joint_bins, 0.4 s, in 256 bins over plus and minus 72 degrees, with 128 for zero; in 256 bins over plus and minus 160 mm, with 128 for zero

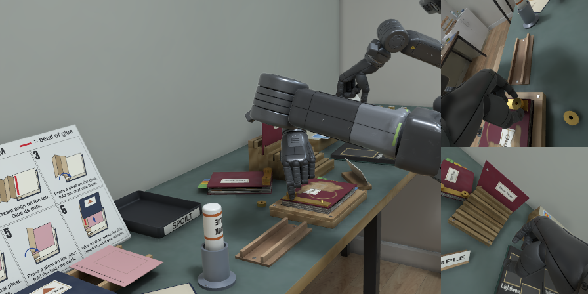R joints 107 76 -69 122 -100 87 -135, 455 -328 193, 0 0 -100, 100 0 0, 20, tips 15 22 124, 15 71 125, 6 43 74, -10 40 66, -22 39 60. L joints 112 5 -106 79 114 -114 -167, 456 52 60, 0 0 -100, 53 -85 0, 12, tips 15 -28 124, 15 -66 126, 6 -43 74, -10 -40 66, -22 -39 60. Torso joints 178. Base. Camera -94 1082 495, 57 -78 -26, -82 -57 -6

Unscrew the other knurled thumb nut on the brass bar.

128 128 128 128 128 128 128 53 128 128 128 128 128 128 128 128 128 128 128 128 128 128 128 125 133 128 115 151 136 170 0 131 105 118 133 151 117 128 128 125 128 128 126 129 128 126 129 128 128 128
